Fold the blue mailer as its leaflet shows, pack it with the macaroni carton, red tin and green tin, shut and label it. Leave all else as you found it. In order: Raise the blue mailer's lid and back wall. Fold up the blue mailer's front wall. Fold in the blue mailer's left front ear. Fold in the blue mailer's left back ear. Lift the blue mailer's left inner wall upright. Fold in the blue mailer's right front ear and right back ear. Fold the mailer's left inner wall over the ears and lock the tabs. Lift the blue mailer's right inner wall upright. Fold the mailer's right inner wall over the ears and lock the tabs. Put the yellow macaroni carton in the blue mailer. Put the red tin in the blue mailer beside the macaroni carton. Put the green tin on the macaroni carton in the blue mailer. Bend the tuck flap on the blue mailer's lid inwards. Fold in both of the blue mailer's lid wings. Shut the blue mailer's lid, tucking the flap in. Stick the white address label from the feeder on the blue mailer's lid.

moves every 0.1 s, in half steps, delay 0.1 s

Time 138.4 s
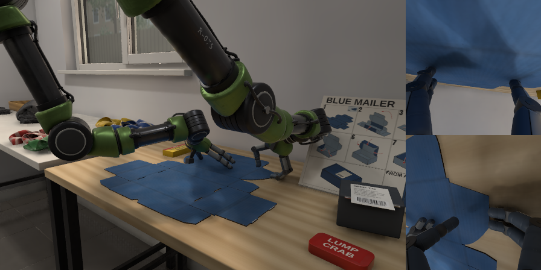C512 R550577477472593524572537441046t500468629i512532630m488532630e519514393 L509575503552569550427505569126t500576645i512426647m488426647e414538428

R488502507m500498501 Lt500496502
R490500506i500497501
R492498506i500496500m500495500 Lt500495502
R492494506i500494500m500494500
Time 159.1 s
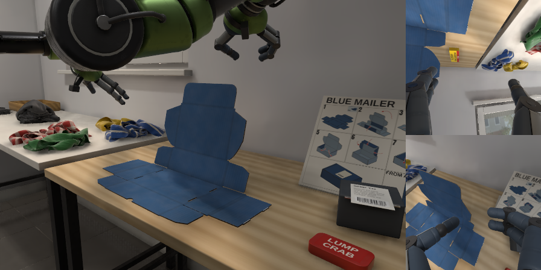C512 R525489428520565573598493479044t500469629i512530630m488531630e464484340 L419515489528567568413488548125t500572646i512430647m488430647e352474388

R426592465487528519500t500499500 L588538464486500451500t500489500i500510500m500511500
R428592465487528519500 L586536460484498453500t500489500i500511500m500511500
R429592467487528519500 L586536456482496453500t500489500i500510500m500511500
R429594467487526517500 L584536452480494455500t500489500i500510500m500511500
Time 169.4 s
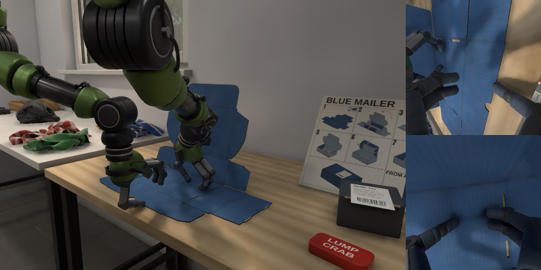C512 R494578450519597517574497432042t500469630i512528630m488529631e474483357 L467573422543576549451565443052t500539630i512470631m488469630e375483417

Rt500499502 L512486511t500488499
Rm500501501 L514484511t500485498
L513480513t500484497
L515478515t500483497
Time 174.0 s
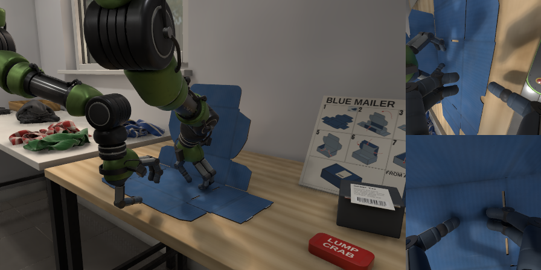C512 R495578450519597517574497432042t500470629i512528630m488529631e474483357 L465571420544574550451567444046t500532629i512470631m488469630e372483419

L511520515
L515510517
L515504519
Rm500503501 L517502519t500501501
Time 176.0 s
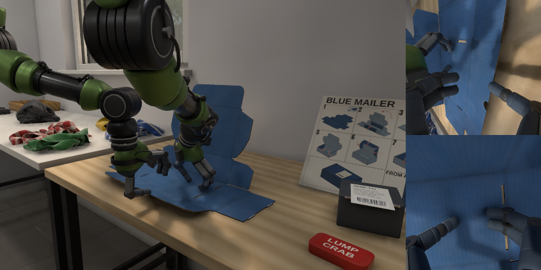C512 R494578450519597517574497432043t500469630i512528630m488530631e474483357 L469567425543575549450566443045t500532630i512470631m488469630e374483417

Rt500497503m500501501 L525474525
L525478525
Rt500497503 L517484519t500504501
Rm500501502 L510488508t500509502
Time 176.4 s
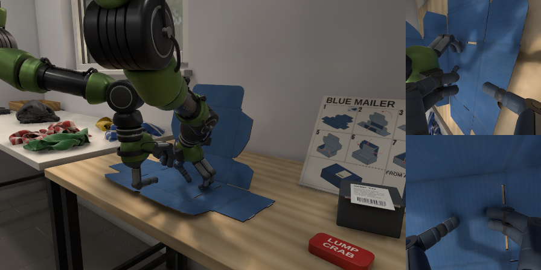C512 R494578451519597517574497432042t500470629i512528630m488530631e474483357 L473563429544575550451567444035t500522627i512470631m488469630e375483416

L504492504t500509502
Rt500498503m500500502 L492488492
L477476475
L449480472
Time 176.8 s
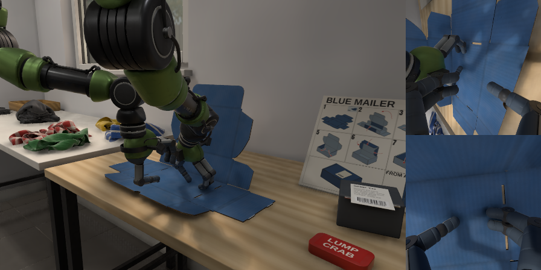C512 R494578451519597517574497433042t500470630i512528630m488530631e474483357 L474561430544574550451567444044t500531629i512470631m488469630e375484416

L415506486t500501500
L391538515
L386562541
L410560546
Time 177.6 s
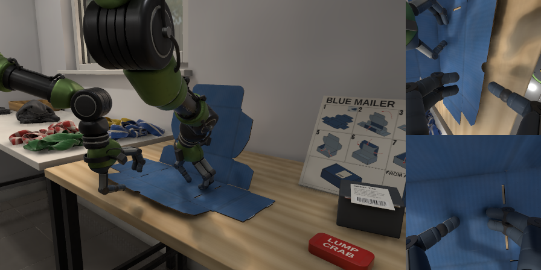C512 R494578451519597516574497432042t500470630i512528630m488530631e474483357 L451568433545574550451567444045t500532629i512470631m488469630e356479416

hold
R497514488t500493505i500505502m500503503
R498502492498500498500t500483515i500513513m500514515
R498490496t500476518i500514514m500518517
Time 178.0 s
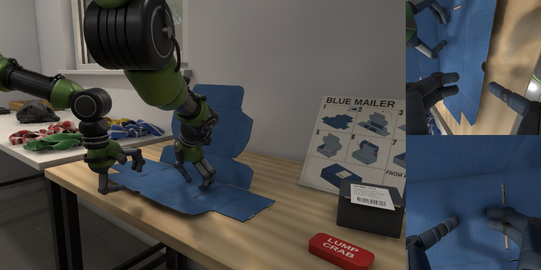C512 R494578451519597516574497433044t500470631i512531632m488530632e474483357 L451568433544574550451567444045t500532629i512470631m488469630e356479416

R502486500500500500500t500477516m500521516
R504496504t500480508i500508505m500520509
R504502508t500486503m500519504
R506502510498498498500t500489499i500502502m500513501
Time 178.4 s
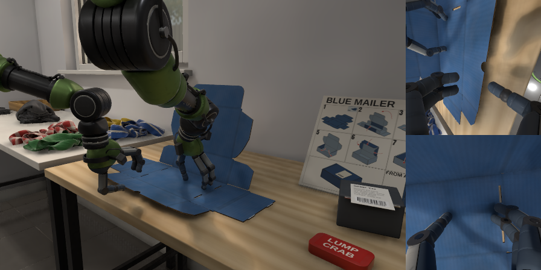C512 R494574451518597517574498432073t500452648i512545645m488539648e474484355 L450568433545574550451567444045t500532629i512470631m488469630e356479416

R508500508t500506498i500492500m500498498
R508496506t500524496i500481499m500481496
R506492506t500539492i500472496m500469493
R502488508t500532492i500479497m500477495
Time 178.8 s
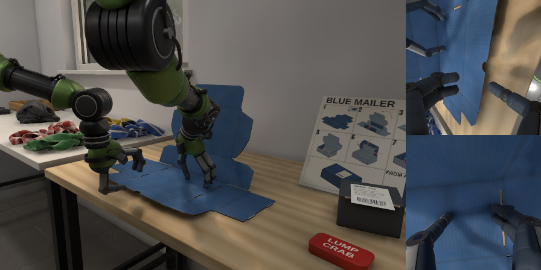C512 R495574453519597516574497433058t500460647i512536646m488536647e474483357 L451568434544574550451567444045t500532629i512470631m488469630e356479416

R502490508498500498500t500483500i500517501m500517500 L498502500
R502500506m500526503 L500510506498500502500
R502514502m500523502 L501518516
R500524500i500509500 L501524522496500504500
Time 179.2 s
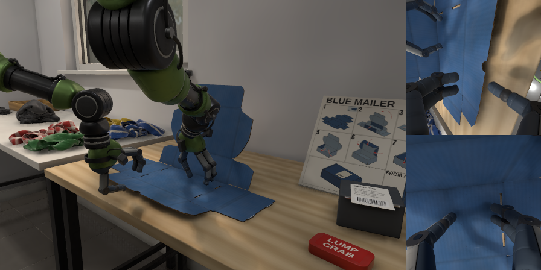C512 R496572454519597515574496433061t500461645i512539647m488539646e475483358 L451569434544574550451567444045t500532629i512470631m488469630e356479416

R498526498t500497500 L501526522
R498520498 L499520516
L500512508498500502500
R500518496498500500500
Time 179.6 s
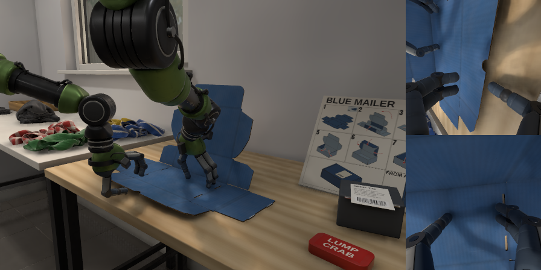C512 R496574455519597516574497433078t500453645i512547647m488548646e475483359 L451573437543576549450565443045t500532629i512470631m488469630e359480413

Rt500497501
R500518494t500496501m500500501
hold
R500520494t500495501 L502502502
R500522494 L508506504
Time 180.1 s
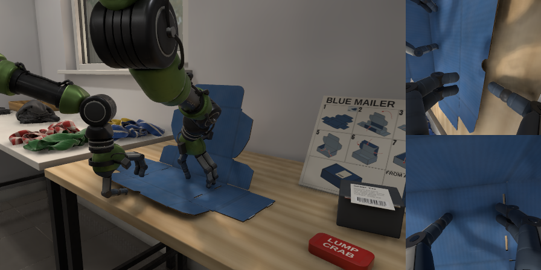C512 R496574455518597516574497433078t500453645i512547647m488548646e475483360 L451573438543577548450564442045t500532629i512470631m488469630e360480413

Rt500495500 L512508509
R500524496t500494500 L513506513
L511502513
Rm500500502 L510496510
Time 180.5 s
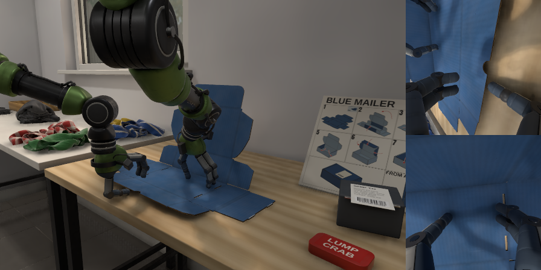C512 R496574455518597516574497433078t500453645i512547647m488548646e475483360 L452574438543576548450564442045t500532629i512470631m488469630e361481412

Rt500493501 L506490506
Rt500493500 L506484506
Rt500492500 L508478508t500499500
L509472512498500502500
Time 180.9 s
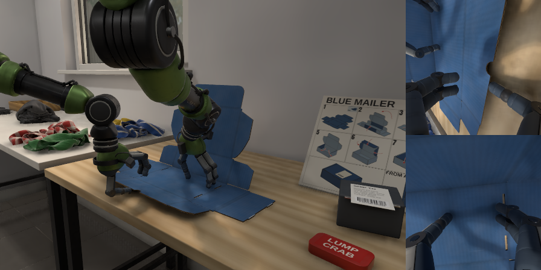C512 R496574455518597516574497433078t500453646i512547647m488548647e475483360 L453573439543577548449564442046t500533629i512470631m488469630e362481412

Rt500492500 L511468521494500506500t500498500
Rt500491500 L515470533490500510500
L514474547485500513500
Rm500501501 L513478559481500517500t500496499
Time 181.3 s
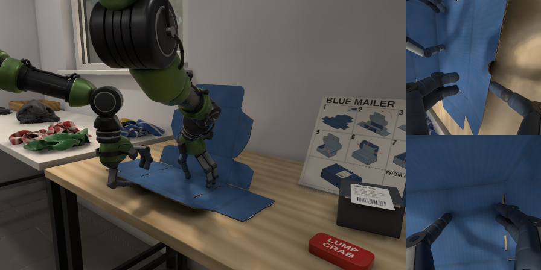C512 R496574455519597516574497433078t500452645i512547647m488547647e475483360 L454568442541579546448561441048t500534630i512470631m488469630e363481411

R498524494m500502501 L511476567481500517500
Rm500503501 L515472571483500513500t500495499
Rt500499500m500505501 L519472569t500494499
Rt500501500 L525474571498500504500
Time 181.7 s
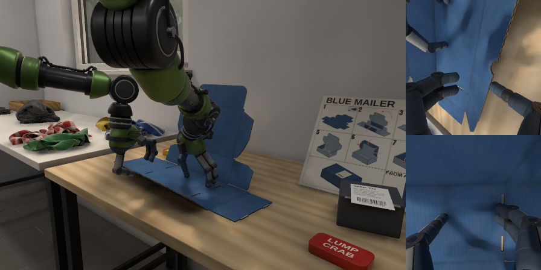C512 R496574456519597516573496432084t500444645i512547647m488544646e476483361 L455564451533587537443550435048t500535630i512470631m488469630e371483409

Rt500503501m500507502 L533482572504500500500t500494499
Rt500504501m500508502 L537492572506500496500
Rt500506501m500509501 L537504564506500496500
Rt500507501 L538514556506498496500t500496499
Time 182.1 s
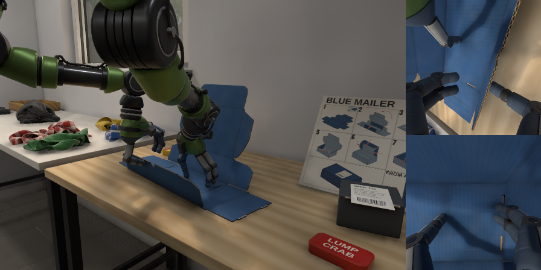C512 R496574456520597516573496432084t500444645i512547647m488544646e475483361 L459561460533587536442549434046t500532630i512470631m488469630e379484411

Rt500507501m500510501 L532518541506498496500
Rt500508501m500510501 L525518529
Rm500510501 L515512517t500499500
Rt500509500m500511501
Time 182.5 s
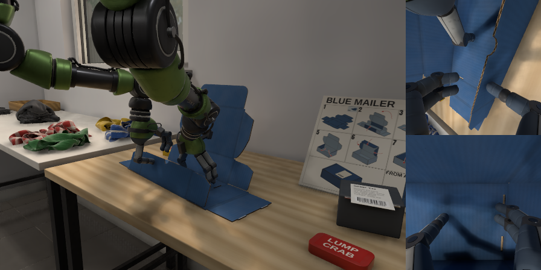C512 R495574456519597516574497433083t500446645i512547647m488545647e475483361 L464563469534585539444552435043t500529629i512470631m488469630e385484415

Rt500510500
Rt500510500m500511500 L504504504t500501501
Rm500512500
Rt500508501 Lt500502501
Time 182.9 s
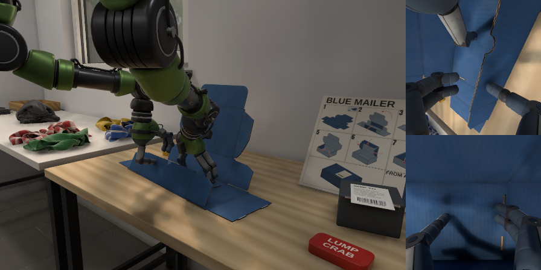C512 R495574456519597516574496433080t500450645i512547647m488546647e475483361 L465564470535585539444552435043t500529629i512470631m488469630e386484415

Rt500508501m500512500 Lt500502501
Rt500508501m500512500 Lt500502501
Rm500513500 Lt500502501
L504504500t500502501
Lt500502501
Rt500508501
Rm500513500
hold
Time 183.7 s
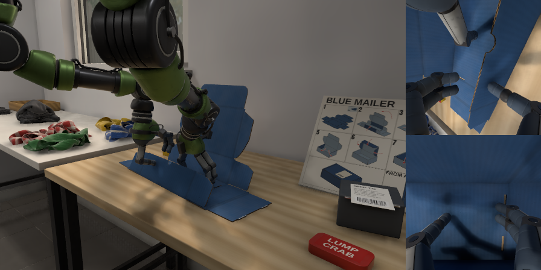C512 R495574456519597516574497433079t500451646i512547647m488548647e476483361 L465564471535585539444552436046t500532629i512470631m488469630e386484415

Rm500513500 Lt500501501
hold
hold
L506504502
Lt500501501
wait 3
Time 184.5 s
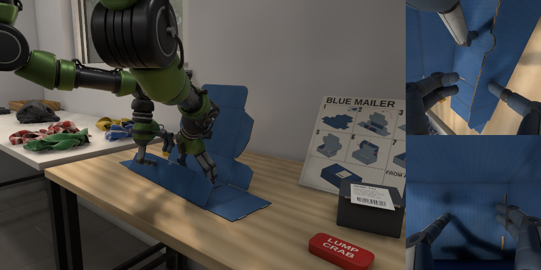C512 R495574456519597516574497433080t500451646i512547647m488548647e476483361 L465564471535585539444552436046t500533630i512470631m488469630e386484416

Lt500500501
Rt500508500
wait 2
L504504500
hold
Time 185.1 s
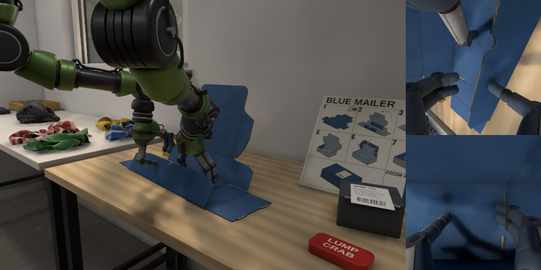C512 R495574456519597516574497433079t500452645i512547647m488548647e476483361 L465564471535585539444552436046t500533630i512470631m488469630e386484416

Rt500506501
Lt500499500
L504504500
hold
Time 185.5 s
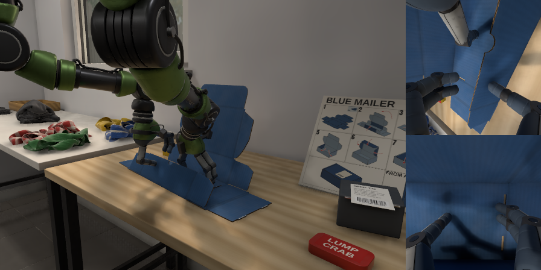C512 R495574456519597516574497433080t500452645i512547647m488551647e475483361 L466564471535585539444552436046t500533630i512470631m488469630e386484416

Rt500506500m500509499
Rm500508499 L504504500502500498500
Rm500507500 L498498494502500500500
Rt500505501m500505500 L489488483500500500500
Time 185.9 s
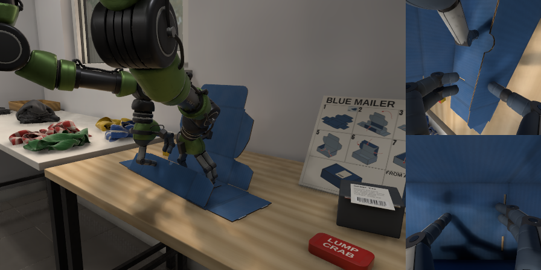C512 R495574456519597517574497433081t500452645i512547647m488553646e476483360 L466564471535585540444553436046t500532630i512470631m488469630e386484416

Rm500504501 L485484479498500502500
Rm500503501
Rm500502501 L496494492
Rm500502501
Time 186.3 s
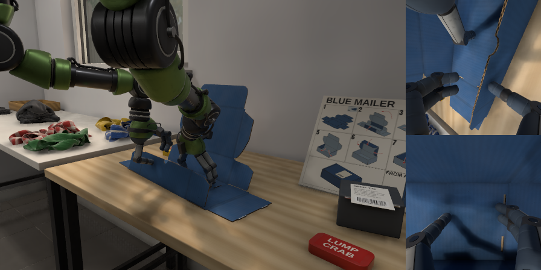C512 R495574456519597517574497433082t500451645i512547647m488552646e476483360 L463563468534585539444552435046t500533630i512470631m488469630e384484414

Rm500501501
Lt500498499
Rm500500501 L500500496
Rm500499501 L489494481498500502500
L478490463496500504500
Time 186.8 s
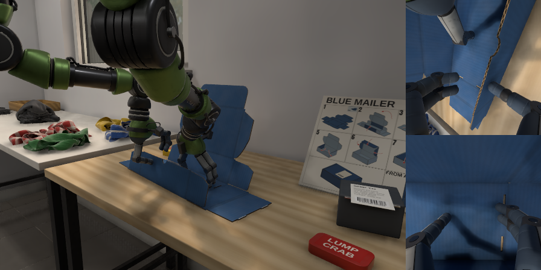C512 R495574456519597517574497433082t500451646i512547647m488552646e476483360 L463562468534586539444552435046t500532630i512470631m488469630e383484414

Rm500498501 L470490449496500506500
Rm500497501 L470498445496500506500
L480500461
Rm500496501 L489502479
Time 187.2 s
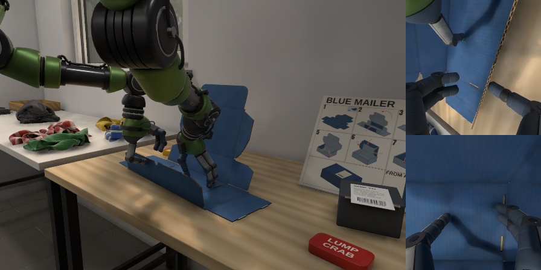C512 R496574456519597517574497433082t500450646i512547647m488551646e476483360 L459561461532587537443549434045t500531629i512470631m488469630e378484411

Lt500501500
Rm500495501 L500502498
Rt500507500m500494501
hold
